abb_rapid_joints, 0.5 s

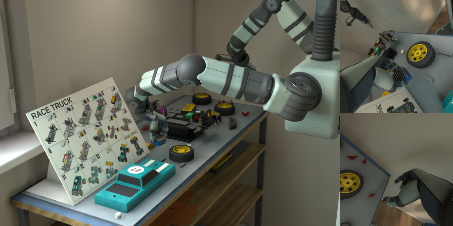R joints 145 -12 -9 112 29 -39 83, 437 -346 149, -2 -1 -100, -20 -98 1, 31, tips 13 9 104, 12 69 105, 5 36 62, -9 34 55. L joints 114 28 37 72 17 -58 -118, 550 175 78, 1 0 -100, 17 99 0, 29, tips 13 -18 104, 20 -59 105, 6 -59 105, -9 -35 48. Torso joints 675. Base. Camera -308 1563 772, 47 -81 -35, -87 -50 -1
T_ROB_R: MoveAbsJ [145.2,-11.7,-8.9,111.7,28.7,-38.5,82.6], vmax, fine, tool0;
T_ROB_R: g_MoveTo 30.6;
T_ROB_R: Set_thumb [13.0,9.4,104.3];
T_ROB_R: Set_index [12.3,68.7,105.3];
T_ROB_R: Set_middle [5.1,36.5,62.2];
T_ROB_R: Set_ring [-8.7,33.9,55.2];
T_ROB_L: MoveAbsJ [113.6,28.4,37.1,71.6,16.8,-57.7,-117.9], vmax, fine, tool0;
T_ROB_L: g_MoveTo 28.7;
T_ROB_L: Set_thumb [12.7,-17.7,104.3];
T_ROB_L: Set_index [20.0,-58.8,105.2];
T_ROB_L: Set_middle [5.6,-59.1,104.9];
T_ROB_L: Set_ring [-8.8,-34.5,48.4];
Set_torso [675.0];
Set_base [0.0,0.0,0.0];

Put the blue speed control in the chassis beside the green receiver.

T_ROB_R: g_MoveTo 30.5;
T_ROB_R: Set_thumb [12.9,9.5,104.4];
T_ROB_R: Set_index [12.9,69.2,105.3];
T_ROB_R: Set_middle [5.1,36.4,61.7];
T_ROB_R: Set_ring [-8.7,33.9,55.3];
T_ROB_L: MoveAbsJ [113.9,28.4,37.1,71.6,16.9,-57.9,-117.8], vmax, fine, tool0;
T_ROB_L: g_MoveTo 14.0;
T_ROB_L: Set_thumb [15.8,-39.7,98.3];
T_ROB_L: Set_index [18.8,-48.7,102.4];
T_ROB_L: Set_middle [5.1,-48.3,101.3];
T_ROB_L: Set_ring [-8.8,-35.0,47.9];
